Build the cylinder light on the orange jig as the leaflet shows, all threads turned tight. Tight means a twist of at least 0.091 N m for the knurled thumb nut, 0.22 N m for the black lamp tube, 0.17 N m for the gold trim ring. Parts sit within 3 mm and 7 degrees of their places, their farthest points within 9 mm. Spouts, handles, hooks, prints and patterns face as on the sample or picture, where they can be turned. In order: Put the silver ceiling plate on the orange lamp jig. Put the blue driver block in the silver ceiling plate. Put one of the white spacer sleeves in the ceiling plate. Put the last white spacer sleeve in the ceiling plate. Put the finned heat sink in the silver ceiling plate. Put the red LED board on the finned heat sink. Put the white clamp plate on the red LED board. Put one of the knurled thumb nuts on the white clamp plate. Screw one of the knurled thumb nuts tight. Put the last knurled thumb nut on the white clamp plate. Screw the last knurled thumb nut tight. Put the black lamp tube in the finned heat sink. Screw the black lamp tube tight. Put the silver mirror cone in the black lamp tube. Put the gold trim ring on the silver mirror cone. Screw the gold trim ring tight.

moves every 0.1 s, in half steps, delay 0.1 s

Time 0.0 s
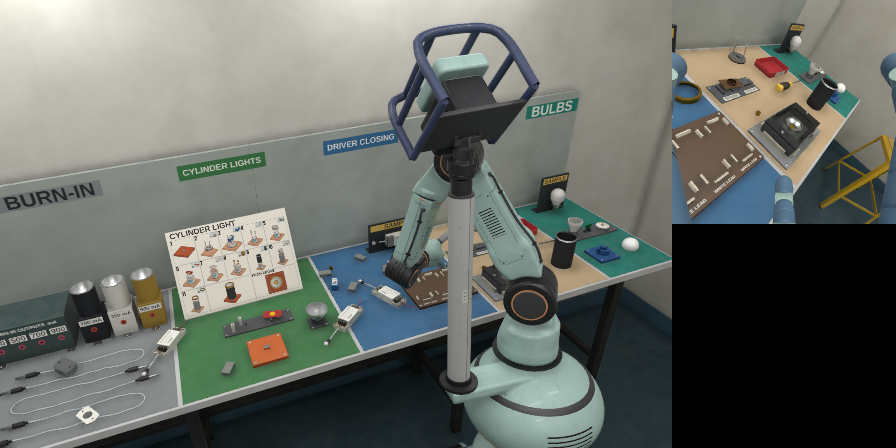C529 R576699574561513578578507438142t500418647i571541647m429541647e569609521

hold
B501498501
B504494502
B507489504
B511483505
B515478507
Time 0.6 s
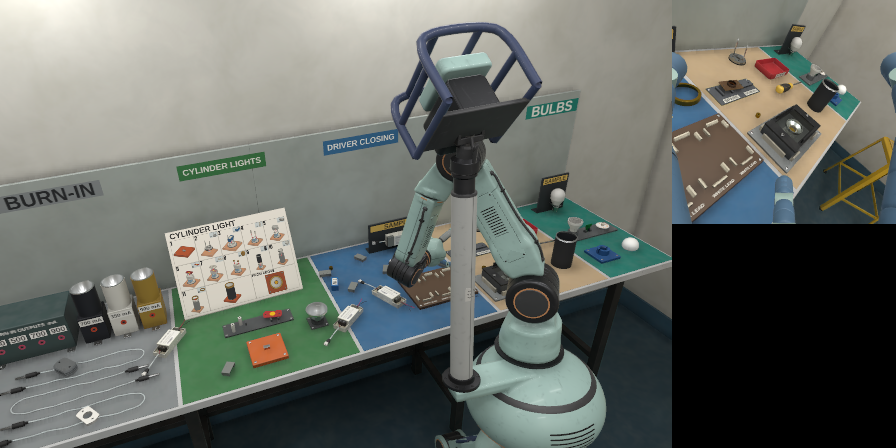C529 R579699577561513579578507438142t500418647i571541647m429541647e572609524

B518473509
B519471510
B521468511
B522466511
B523465512
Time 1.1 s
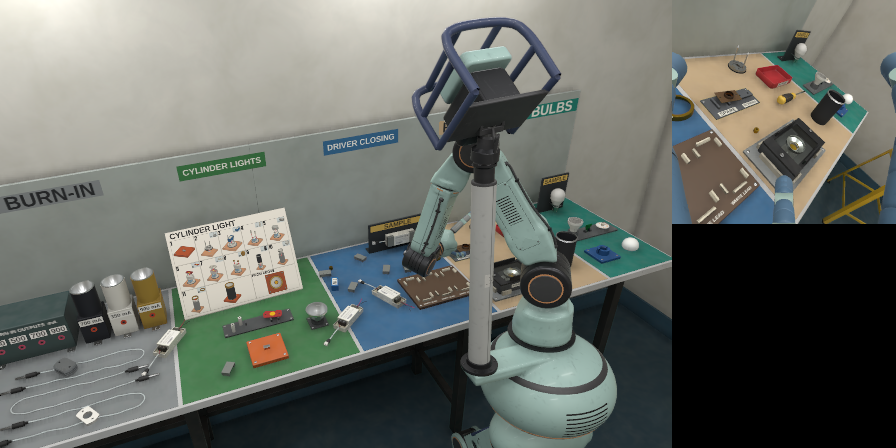C529 R589699590558513581581507441142t500418647i571541647m429541647e585610537

B524465512
B524465512
B521468511
B519470510
B518473509
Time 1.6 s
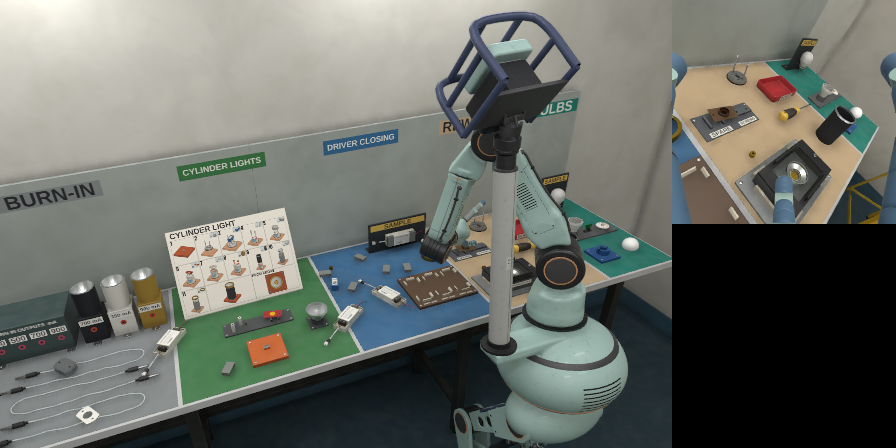C529 R601699605554513583583507445142t500418647i571541647m429541647e599610552

B515478507
B512482506
B508488504
B504494502
hold
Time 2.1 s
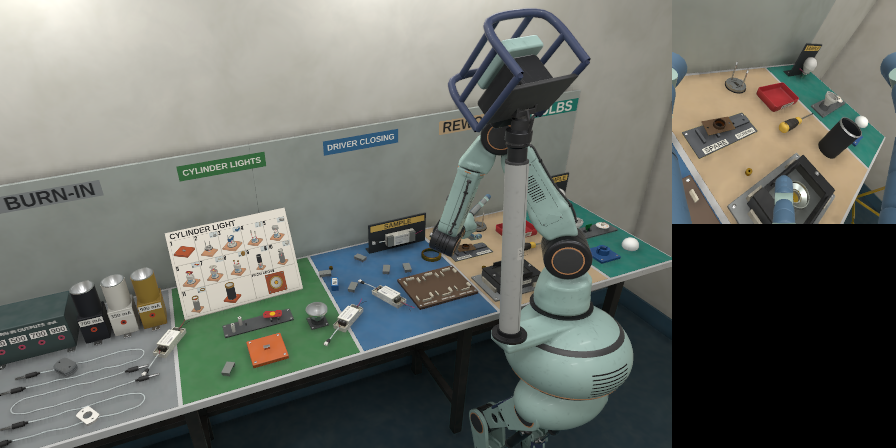C529 R606699613552513584584507447142t500418647i571541647m429541647e605609559

hold
hold
hold
hold
R524500508498504501500t500511500i491495500m509495500
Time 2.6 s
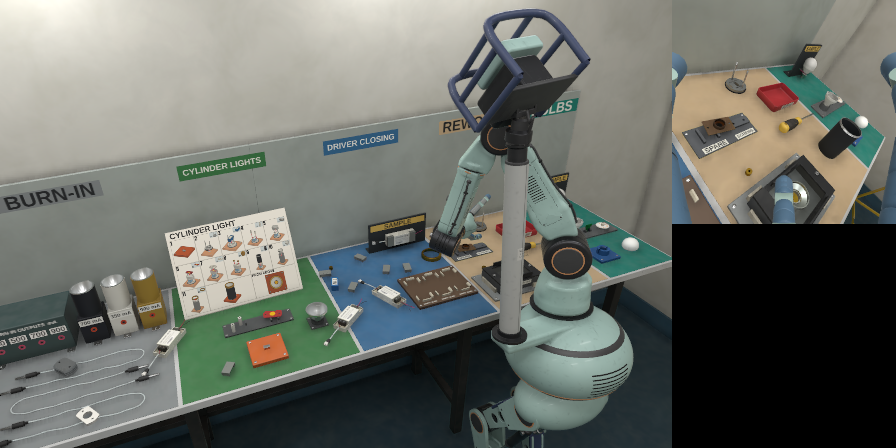C529 R606699612552513584584507447142t500418647i571541647m429541647e605609559

R551500516496510502500t500512500i490494500m510494500
R575500529493524504500t500511500i490495500m510495500
R590502539487538505500t500507499i491495499m509495499
R590506553482550509500t500506500i491495500m509495500
R587510563478558514500t500505500i491494500m509494500
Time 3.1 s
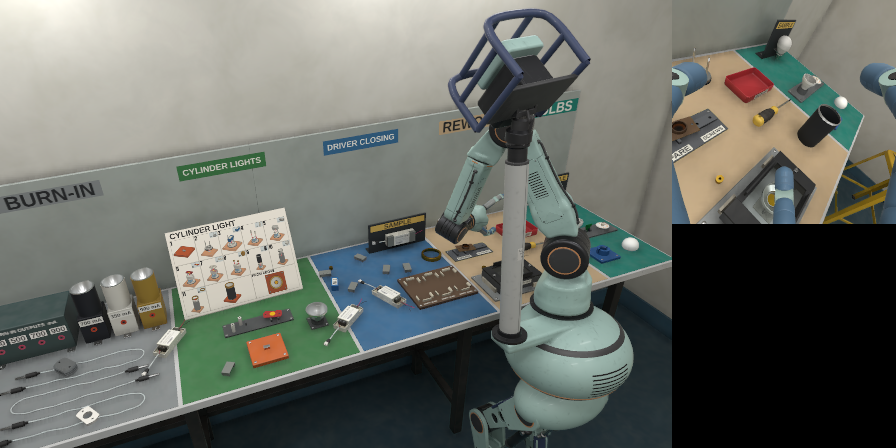C529 R626700621572523565566505425114t500434647i556532647m444532647e615607566

R578512577478558518500t500506500i490494500m510494500
R569516586478554523500t500507500i496498500m504498500
R561520592481552528500t500508500i496498500m504498500
R552524597482550532500t500508500i498499500m502499500
R543528601483548533500t500500501i493496500m507496500
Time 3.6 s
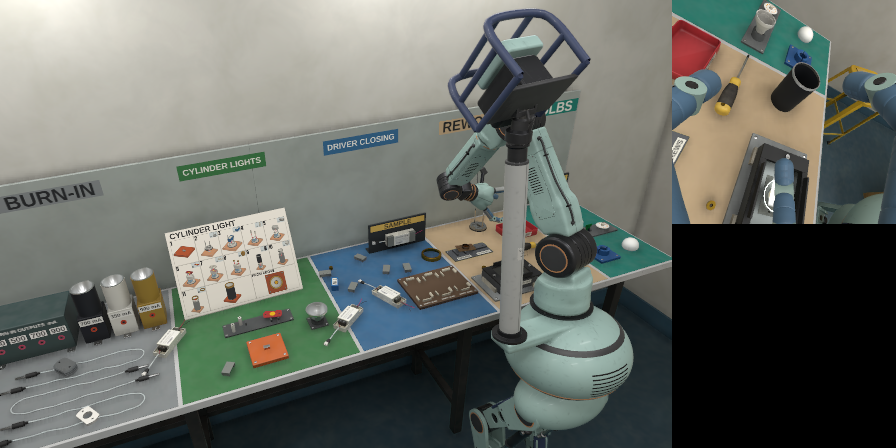C529 R645706642585550516520497402094t500444647i547527647m453527647e624611582

R539530606487544536500t500501500i499499500m501499500
R530532606493540539500t500502500
R524536607497538542500t500507499i493496499m507496499
R515538604501536542500t500502500i501501500m499501500
R511542605505534545500
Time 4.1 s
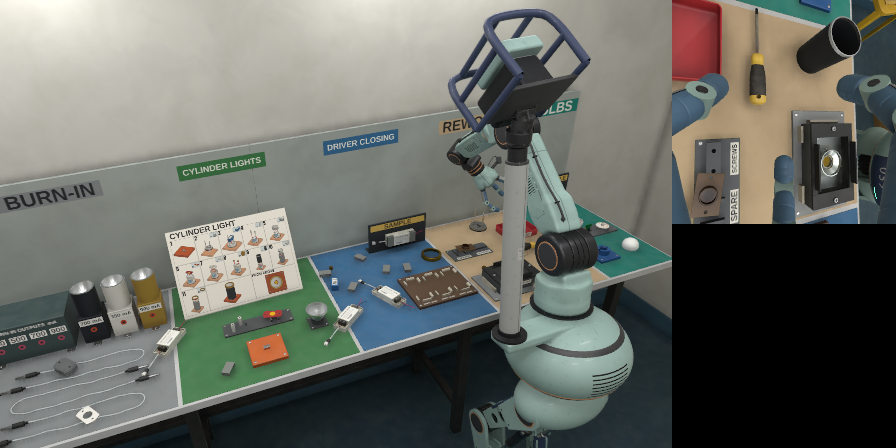C529 R652716670561577482483490402083t500448647i542524646m458524646e632628605

R504544604510530546500
R496546601516528544500i502501500m498501500
R489548596521526541500
R484552591524524542500
R479552581525520536500
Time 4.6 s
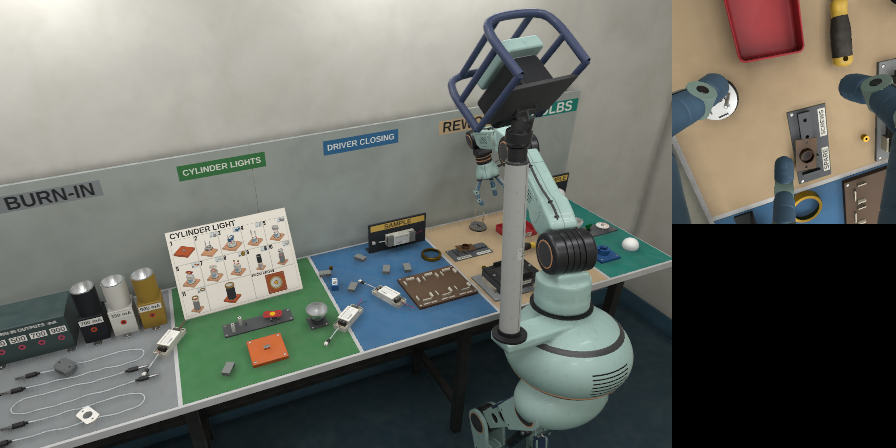C529 R649729697520597484461492408090t500447647i546526647m454526647e643652622

R477550566526516529500
R479544547523512522500
R484536531518510518500
R490522516
hold
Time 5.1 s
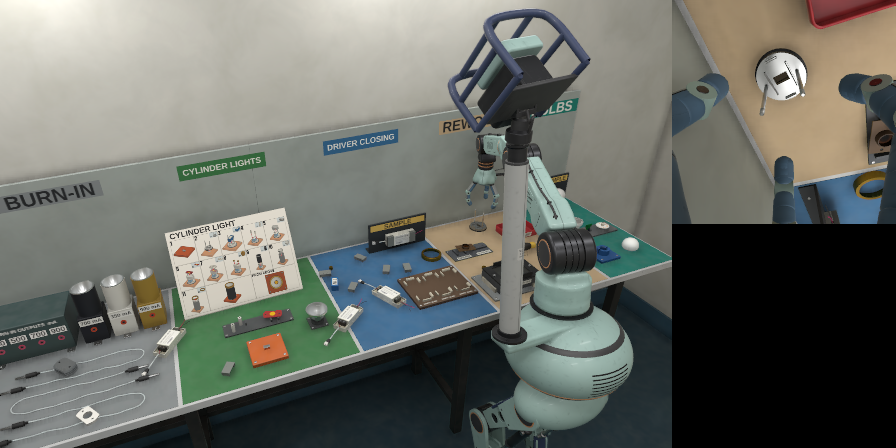C529 R645739709500600499452500412090t500447647i546526647m454526647e646657624

hold
hold
hold
hold
R492516497501502502500
R484530495
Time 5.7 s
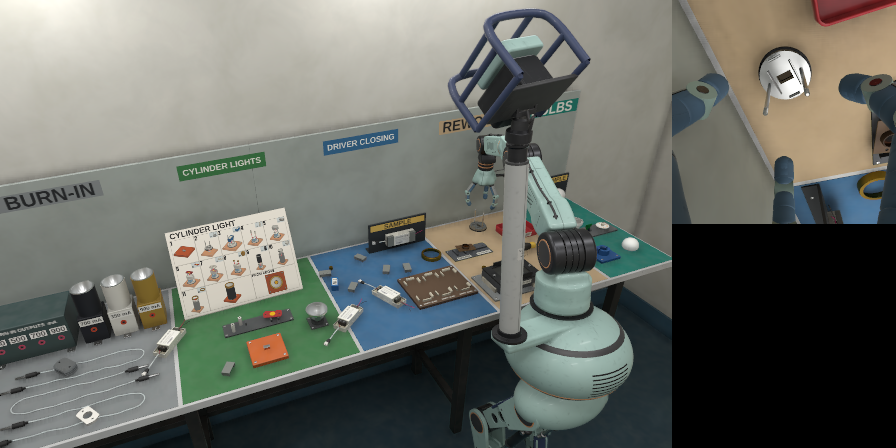C529 R645739709500600500452500412090t500447647i546526647m454526647e646657624

R487540497500502500500
R496548500
R498560501
R500570500
R500568500
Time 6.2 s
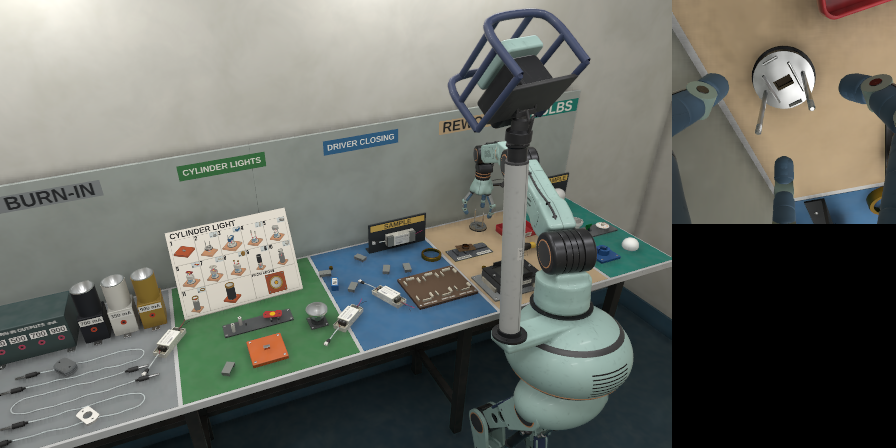C529 R642753708500600500451500413090t500447647i546526647m454526647e645664626

R500560500
R500544500
R500530500
R500514500
R500506500
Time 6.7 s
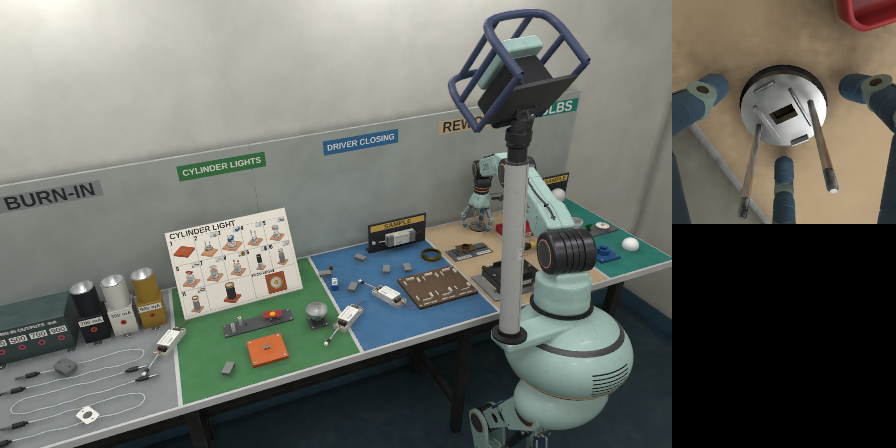C529 R642766708500600500451500413090t500447647i546526647m454526647e645670627

hold
Rt500504500i496498500m504498500
hold
Rt500504500i496498500m504498500
Rt500505500i496497500m504497500
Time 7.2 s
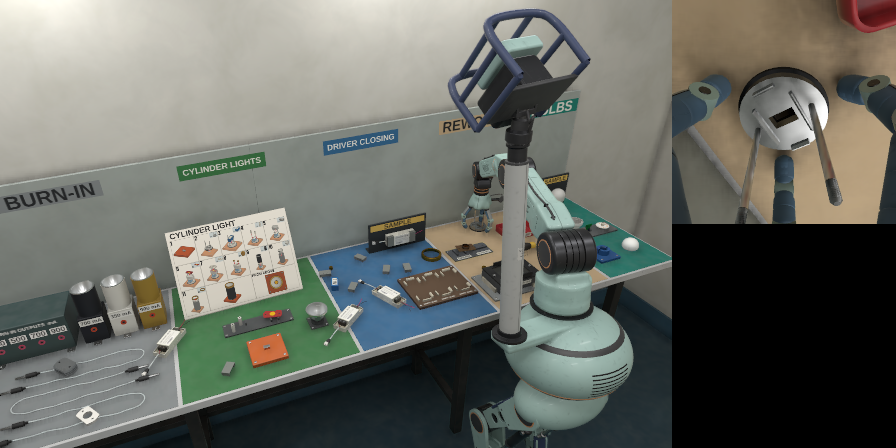C529 R642766708500600500451500413083t500450647i543525647m457525647e645670628

Rt500505500i496497500m504497500
Rt500505500i496497500m504497500
Rt500505500i496498500m504498500
Rt500505500i495498500m505498500
Rt500506500i495498500m505498500
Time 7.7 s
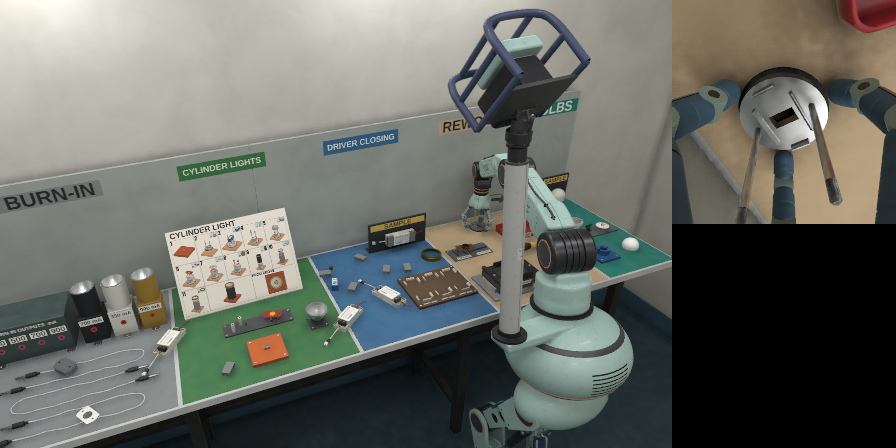C529 R642766708500600500451500413071t500457647i538522647m462522647e645670628

Rt500506500i495497500m505497500
Rt500501500i500499500m505497500
Rt500504499i496497499m504498499
Rt500510497i488492496m511493496
Rt500518495i479488493m518489493
